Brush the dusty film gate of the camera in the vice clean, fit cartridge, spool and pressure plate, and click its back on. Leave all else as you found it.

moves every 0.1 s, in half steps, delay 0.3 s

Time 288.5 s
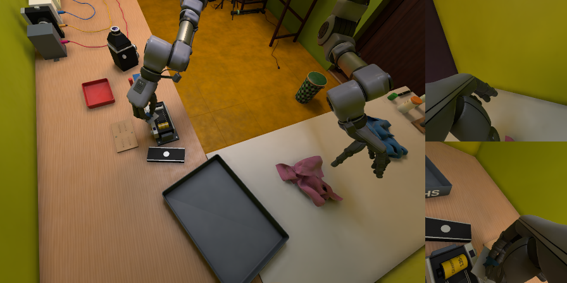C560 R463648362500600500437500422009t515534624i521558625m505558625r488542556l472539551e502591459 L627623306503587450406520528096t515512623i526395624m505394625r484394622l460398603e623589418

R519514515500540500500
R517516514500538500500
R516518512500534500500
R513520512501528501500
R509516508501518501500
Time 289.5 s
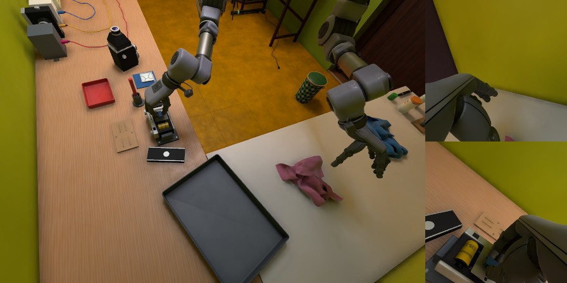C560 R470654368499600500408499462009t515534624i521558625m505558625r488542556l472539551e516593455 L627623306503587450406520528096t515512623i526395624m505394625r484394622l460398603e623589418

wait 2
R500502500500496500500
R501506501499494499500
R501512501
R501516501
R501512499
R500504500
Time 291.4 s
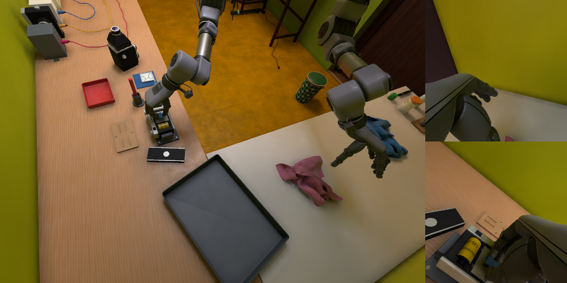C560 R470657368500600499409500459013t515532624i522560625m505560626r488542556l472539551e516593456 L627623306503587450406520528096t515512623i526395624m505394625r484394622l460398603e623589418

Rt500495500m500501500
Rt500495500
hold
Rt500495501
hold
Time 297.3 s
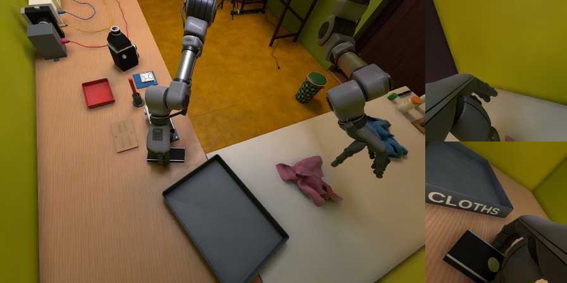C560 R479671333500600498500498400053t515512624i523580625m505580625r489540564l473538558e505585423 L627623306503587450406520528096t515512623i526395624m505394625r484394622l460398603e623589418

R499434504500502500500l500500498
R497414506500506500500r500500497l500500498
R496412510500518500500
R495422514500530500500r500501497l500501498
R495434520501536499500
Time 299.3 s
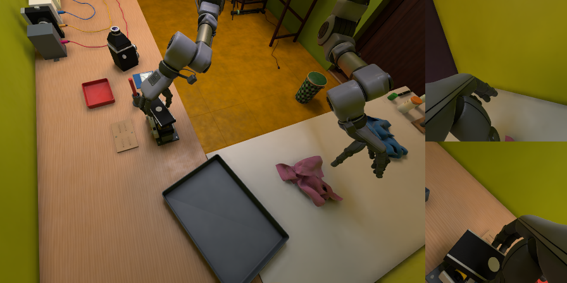C560 R471644365498600499415497448052t515512624i523579625m505579625r488543556l472540551e515593457 L627623306503587450406520528096t515512623i526395624m505394625r484394622l460398603e623589418

R499516504500510500500
R499506501
R500500500
hold
hold
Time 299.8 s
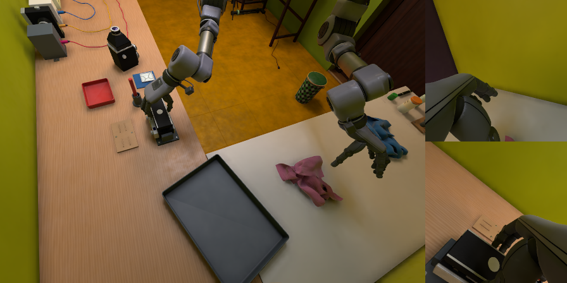C560 R470651368498600499408497462052t515512624i523579625m505579625r488543556l472540551e517593456 L627623306503587450406520528096t515512623i526395624m505394625r484394622l460398603e623589418

hold
R499508499504500493500
R499514499505500489500
R497514497504500490500
R500514500503500494500
R500510500
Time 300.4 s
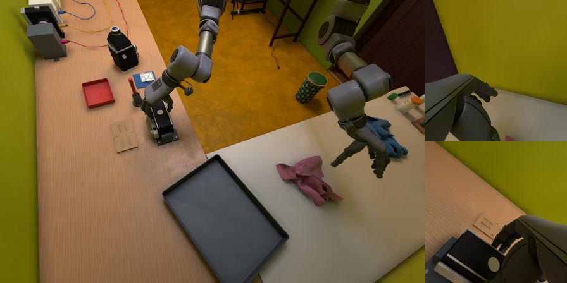C560 R470653368502600501408502462052t515512624i523579625m505579625r488543556l472540551e515593455 L627623306503587450406520528096t515512623i526395624m505394625r484394622l460398603e623589418

R496504499
hold
R496502499
R499502499497498503500
R500502500497498506500
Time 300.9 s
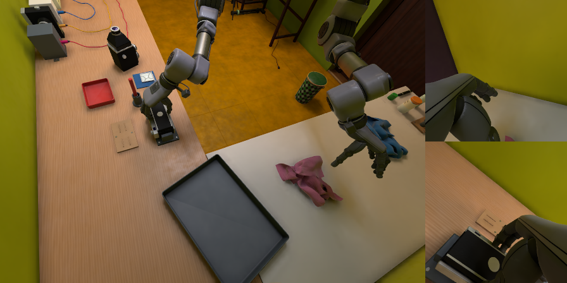C560 R470655368504600502408505462052t515512624i523579625m505579625r488543556l472540551e514592454 L627623306503587450406520528096t515512623i526395624m505394625r484394622l460398603e623589418

R501504501496500507500
R503504500496500507500
hold
hold
Rt504535492i499485497m500486496
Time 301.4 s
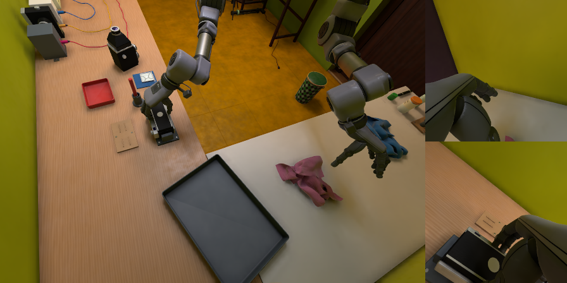C560 R470656368500600499408499461052t515511624i523578625m505579625r488543556l472540551e516593455 L627624306503587450406520528096t515512623i526395624m505394625r484394622l460398603e623589418

Rt506548484i498478495m500479493
R500506500t506550483i498477495m500478493
R500510503t506551482i498475494m500476493
R500514503
R502518504
R502518504501502501500
Rt505550482i498475494m500476492
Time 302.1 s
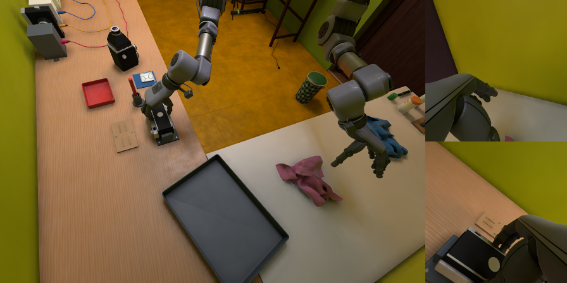C560 R470656368499600499408498461051t515512624i523578625m505578625r488543556l472540551e516593455 L627623306503587450406520528096t515512623i526395624m505394625r484394622l460398603e623589418

hold
hold
R502508504t505549484i498476495m500477493
R500502503t505547485i498477495m500478493
R500498503t504546486i498478495
R500494500
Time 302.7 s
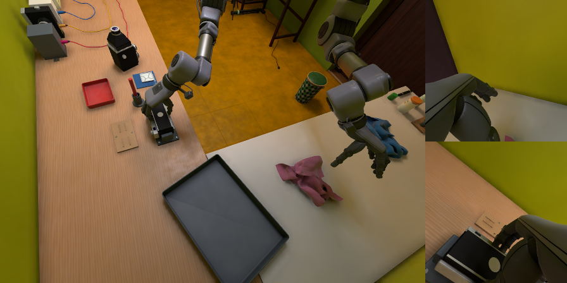C560 R470656368499600499408498462051t514512624i523578625m505578625r488543556l472540551e516593455 L627624306503587450406520528096t515512623i526395624m505394625r484394622l460398603e623589418

R500494500t504544486m500478493
R500494500t504544487
Rm500479493
Rt504543487
Rt503533493i499484498m500484496
R500496500t501512499i500494499m500494499
Rt500499500i500501500m500501500
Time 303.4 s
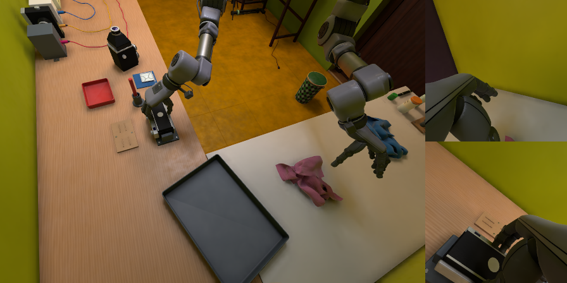C560 R470656368498600499408498462052t515512624i523579625m505579626r488543556l472540551e516593455 L627623306503587450406520528096t515512623i526395624m505394625r484394622l460398603e623589418

R500498500
hold
Rt500500499i500501500m500500499
Rt500498500i500503500m500502500
Rt500494500i501507500m500507500r500499503l500499502
R500496500t500493500i501509500m500510500r500499505l500499504
R499480501497500500500t501494500i501510500m500511500r500499505l500499505
R500460503494500503500t501494500i501510500m500510500r500499506l500499505
R503436508483500509500i501506500m500505500r500499505l500499504
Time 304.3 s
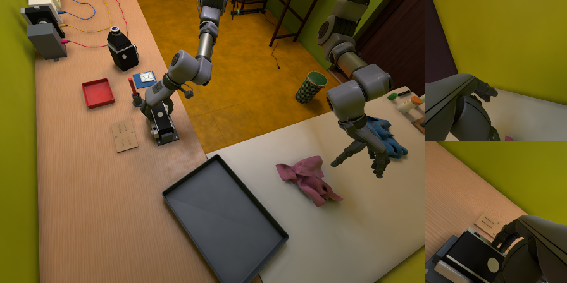C560 R470655368498600499408498462064t514506624i524585625m505585626r488542557l472540552e516593455 L627623306503587450406520528096t515512623i526395624m505394625r484394622l460398603e623589418

R510420515475500515500t500498500i500502500r500499504l500499503
R518416528469500518500i500499500m500499500l500499502
R522418538465500519500
R530436556465500519500i500499500r500500501
R536462567468500519500
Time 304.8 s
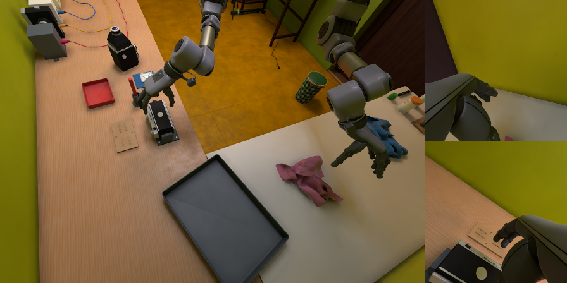C560 R471640370491599486408486463082t515499624i525595625m505595625r489541565l473538558e521592467 L627624306503587451406520528096t515512623i526395624m505394625r484394622l460398603e623589418

R533492556476500513500
R524510536482498508500
R512512517490498505500
R503506506
hold
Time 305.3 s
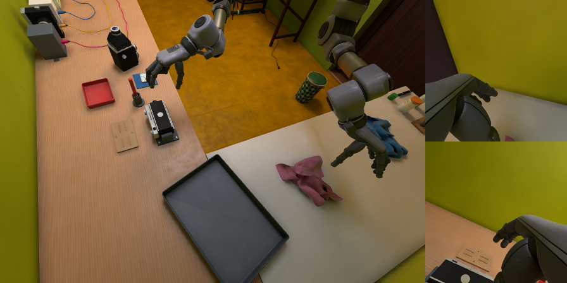C560 R478629382476589461412463470080t515499624i525594625m505595626r489540566l473537559e529586488 L627624306503587451406520528096t515512623i526395624m505394625r484394622l460398603e623589418

hold
hold
hold
hold
hold
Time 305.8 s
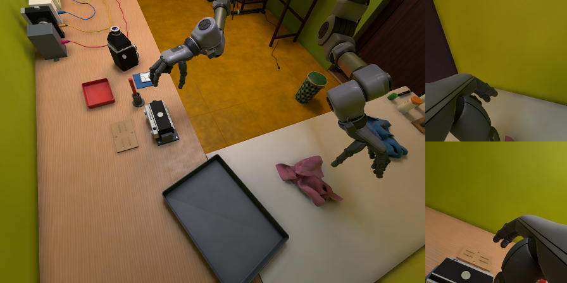C560 R479630383475588459413461470080t515499624i525594625m505595626r489540566l473537559e529586489 L627623306503587450406520528096t515512623i526395624m505394625r484394622l460398603e623589418

hold
hold
hold
hold
hold
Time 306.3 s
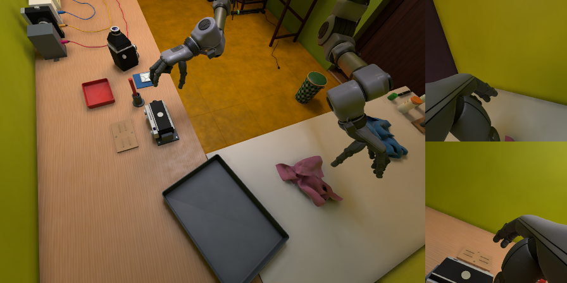C560 R479630383475588459413461470080t515499624i525594625m505595626r489540566l473537559e529586489 L627623306503587450406520528096t515512623i526395624m505394625r484394622l460398603e623589418

done
